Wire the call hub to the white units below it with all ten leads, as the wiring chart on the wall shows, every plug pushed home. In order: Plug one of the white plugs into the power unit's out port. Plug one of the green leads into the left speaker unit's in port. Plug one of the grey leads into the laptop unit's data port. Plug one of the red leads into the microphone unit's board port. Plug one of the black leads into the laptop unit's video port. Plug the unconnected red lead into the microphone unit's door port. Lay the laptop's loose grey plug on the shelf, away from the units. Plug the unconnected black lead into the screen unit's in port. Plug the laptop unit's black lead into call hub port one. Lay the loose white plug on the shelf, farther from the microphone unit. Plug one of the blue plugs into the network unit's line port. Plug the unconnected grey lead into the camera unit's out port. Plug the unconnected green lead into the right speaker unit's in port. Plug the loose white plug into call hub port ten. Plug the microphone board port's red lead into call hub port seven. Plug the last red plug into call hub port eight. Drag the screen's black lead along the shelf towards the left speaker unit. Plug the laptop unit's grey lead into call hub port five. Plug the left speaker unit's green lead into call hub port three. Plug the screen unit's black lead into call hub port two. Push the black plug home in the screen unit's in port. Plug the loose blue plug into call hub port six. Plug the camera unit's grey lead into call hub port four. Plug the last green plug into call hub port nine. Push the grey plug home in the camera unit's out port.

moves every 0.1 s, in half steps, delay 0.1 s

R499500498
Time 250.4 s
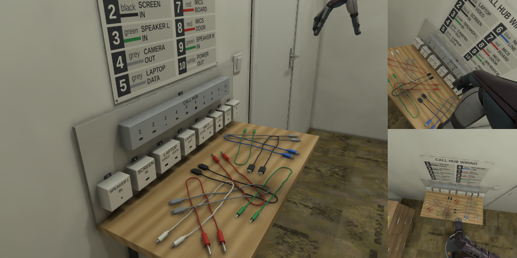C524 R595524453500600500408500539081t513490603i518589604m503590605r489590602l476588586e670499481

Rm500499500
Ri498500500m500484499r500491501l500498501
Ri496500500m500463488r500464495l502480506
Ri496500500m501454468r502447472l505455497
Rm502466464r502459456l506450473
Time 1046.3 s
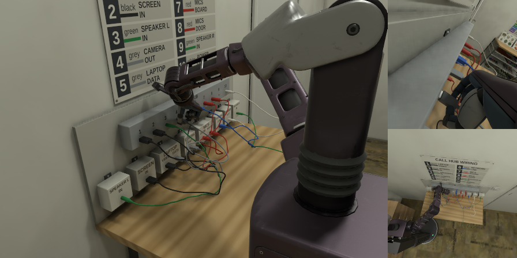C524 R488595476480597510560504580004t513526591i515548592m506537553r491536547l482535543e540533420

R498494501517488490500
hold
R496496500505498497500
R489498501502502499500
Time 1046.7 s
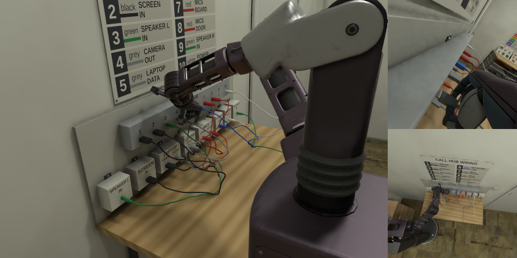C524 R489594477484597517555494584004t513526591i515549593m506537553r491536547l482535543e540531419

R482500504500506500500
R477500507499506503500
R475498508499506503500t507523485
R477498507501504502500
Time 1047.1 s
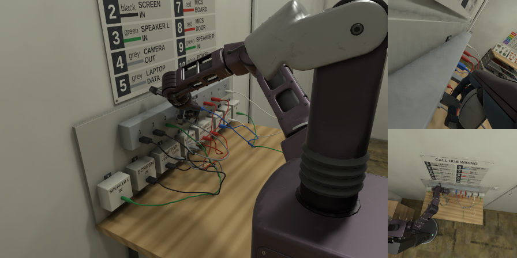C524 R488594477485597518558494581003t510528590i515549593m506537553r491536547l482535543e537532419

Rt508522486i507473479
hold
hold
hold
hold
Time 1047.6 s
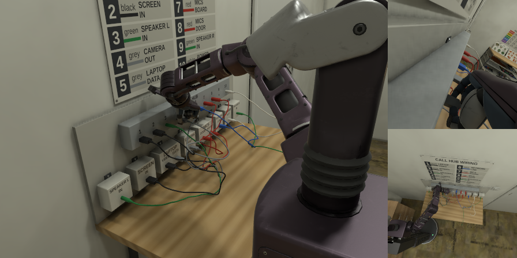C524 R487594478485597518559494580003t508528589i515549593m506537553r491536547l482535543e535532419

R483500501500506500500
R487500500500512500500
R488502499503516501500
R492502497503516501500
R494502496502516499500
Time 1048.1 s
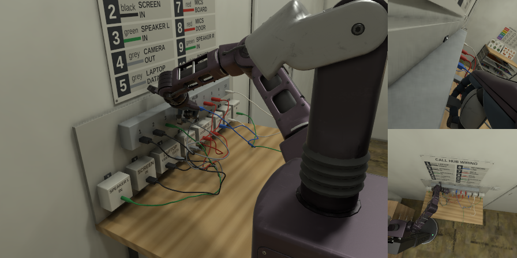C524 R488594478486597520565494576003t508528589i515549593m506537553r491536547l482535543e533532418

R496502497500516500500e488510503
R495502498495512503500
R493502499490506507500
R491502500488504508500
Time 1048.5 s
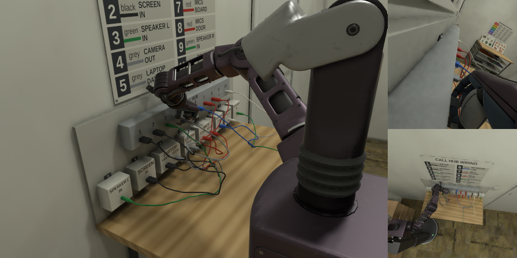C524 R488594477488597522572494569003t508528589i515549593m506537553r491536547l482535543e532533418

R489500501488502508500
R490500502496502502500
R492500502505500497500
R492500502512500492500
